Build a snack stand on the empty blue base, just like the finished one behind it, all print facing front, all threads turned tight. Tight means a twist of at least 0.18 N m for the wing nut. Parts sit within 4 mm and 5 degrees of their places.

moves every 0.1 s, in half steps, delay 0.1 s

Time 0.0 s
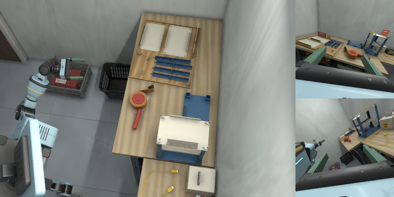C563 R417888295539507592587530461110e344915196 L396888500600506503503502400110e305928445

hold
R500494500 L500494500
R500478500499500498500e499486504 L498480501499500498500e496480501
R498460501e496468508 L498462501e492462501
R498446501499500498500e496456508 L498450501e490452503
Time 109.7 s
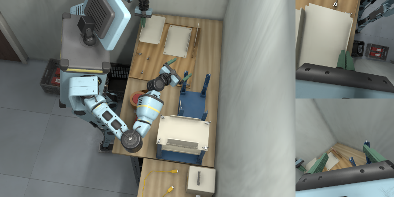C563 R539861486569526568567513427110e473856377 L479920606492594467402499521003e409867646

B488489475
B479481458
R493498492 B472475446
B469471439
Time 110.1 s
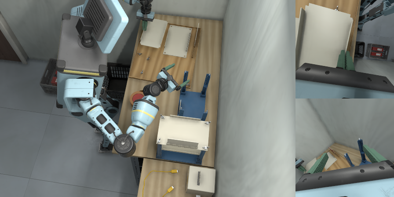C563 R534861473573526563562513423110e460856368 L482921597490594467404499527003e415867641

B469471438
B471474443
B477479454
B485486469
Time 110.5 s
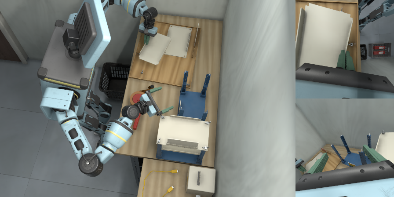C563 R514861435583526549547514413110e423856347 L485920567484594470410499544003e427867623

B493494486
hold
hold
hold
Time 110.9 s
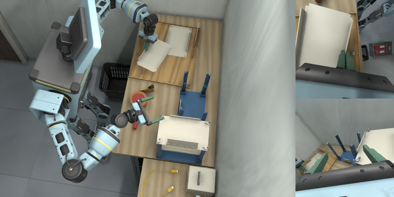C563 R506861425586526544542514410110e410856341 L484920558483594471413500549003e430867618

hold
hold
hold
hold
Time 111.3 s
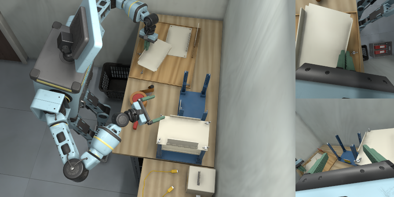C563 R506861426586526544542514410110e411856342 L485920559483594470413500549003e430867618

L491478490499498498500
L482452477499496498500
L476432459499492498500
L474426445498488501500
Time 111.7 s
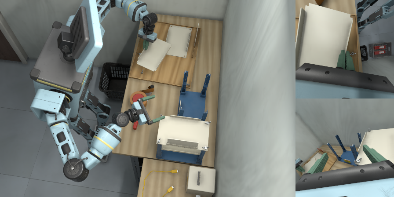C563 R506861426586526544542513410110e410856342 L483916556484594470412500548003e430864618

L481424435498488501500
L489426428498488501500
L502432422497486499500
L511436417497486499500
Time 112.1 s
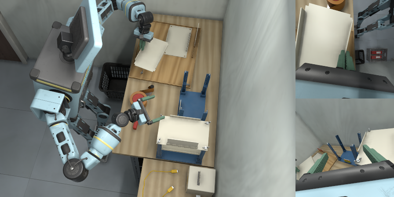C563 R506861426586526544542513410110e410856342 L479900543486594469408500540003e437870615

L521440415498486501500e592512434
L531442414498486501500e587478438
L538448416497486499500e576458443
L544452416497488497500e569452442
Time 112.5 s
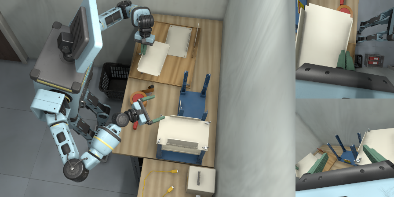C563 R506861426586526544542513410110e411856342 L483887525489594468404499529003e456874601

L549458419497488497500e565460435
L555458419497488497500e559458430
L560464419499490498500e553462426
L563466423499490498500e548470421
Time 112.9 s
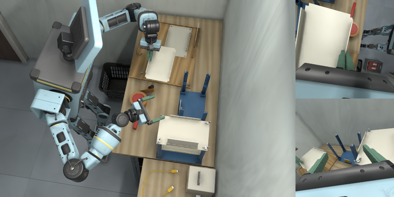C563 R506861426586526544542513410110e411856342 L493878507492594467402499520003e471865587

L566470424497492499500e542476417
L569474427497494497500
L574478430499498496500
L576482431
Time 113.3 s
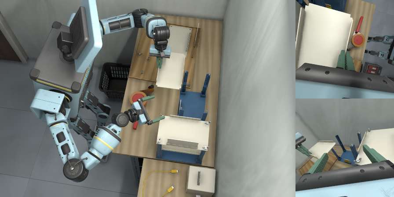C563 R506861426586526544542513410110e410856342 L508872491494594466401499515003e480859569

L576486431
L577490433
L577496439
L573498447
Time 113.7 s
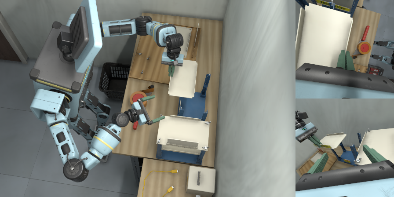C563 R506861426586526544542513410110e410856342 L524869476494594466401499515003e485852548

L565506455
L555512463
L547518470
L536520480
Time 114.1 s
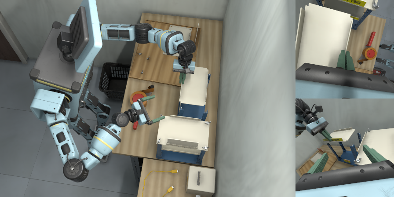C563 R506861426586526544542513410110e410856342 L538870465494594466401499514003e484845529

L522522489
L511516496499500498500
hold
L501500502
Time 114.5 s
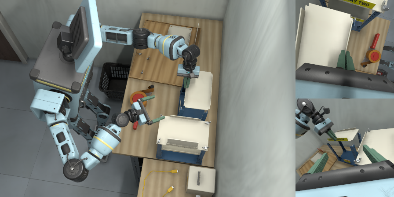C563 R506861426586526544542514410110e410856342 L543874462495594466401500514003e482843519

hold
hold
hold
hold
L502498499
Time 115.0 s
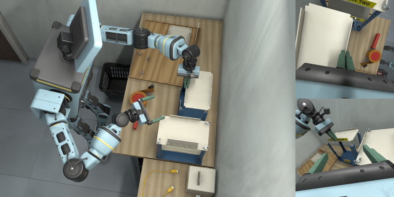C563 R506861426586526544542513410110e410856342 L543874462495594466401500514003e482843520

hold
L502496499501500497500
hold
hold
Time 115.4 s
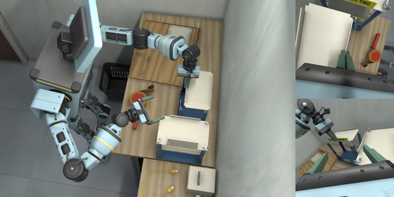C563 R506861426586526544542513410110e410856342 L543874462495594466401500514003e482843519

hold
L493500498
L483502499
L484508501
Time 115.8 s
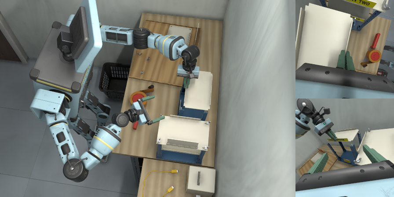C563 R506861425586526544542514410110e410856342 L542875462496594466401500514003e482843520

L490512503
L496518501
L499522498
L502520499
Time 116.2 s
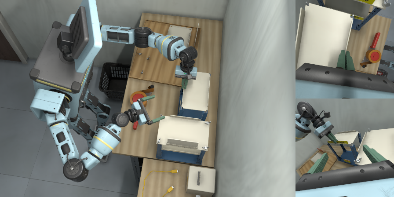C563 R506861426586526544542513410110e410856342 L540878463495594466401500514003e483848526

L501516502
L501510502
L500508500
hold
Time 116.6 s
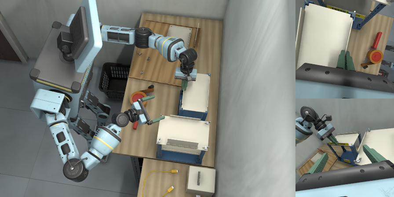C563 R506861426586526544542513410110e410856342 L540882463495594466401500514003e484850527

hold
hold
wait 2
L500514500
L500530500
